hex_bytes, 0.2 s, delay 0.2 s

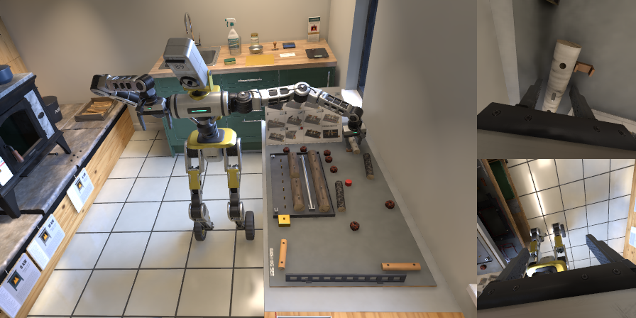R -429 700 1225, 0 100 0, -100 0 5, 110. L 533 1007 1425, 13 97 21, -99 12 5, 54. Base. Camera 1037, -5 60 80, 100 9 0

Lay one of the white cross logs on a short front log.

800800800800800800000800800800800800800FED800800800
